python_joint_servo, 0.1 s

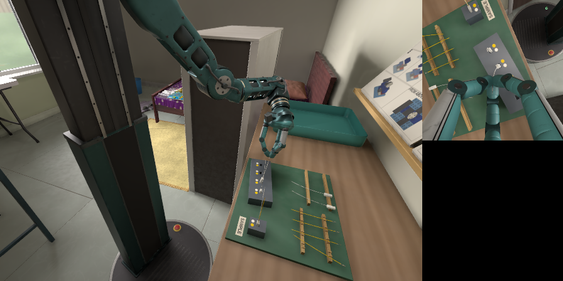R joints -66 33 51 -57 -111 -91, 346 297 159, 8 -43 -90, -77 55 -33, 0, tips 0 -7 152, 6 4 152, -5 3 152. Torso joints 833. Base. Camera 485 -271 572, -47 68 -55, 82 58 2
arm.servo_j([-1.154, 0.583, 0.897, -0.995, -1.930, -1.580])
arm.gripper.move(0.000)
arm.move_thumb(0.000, -0.007, 0.152)
arm.move_index(0.006, 0.004, 0.152)
arm.move_middle(-0.005, 0.003, 0.152)
torso.move(0.833)
base.move(0.000, 0.000, 0.000)

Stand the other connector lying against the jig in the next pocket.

arm.servo_j([-1.159, 0.571, 0.912, -0.995, -1.936, -1.579])
arm.move_thumb(0.000, -0.001, 0.149)
arm.move_index(-0.002, -0.003, 0.147)
arm.move_middle(0.002, -0.002, 0.147)
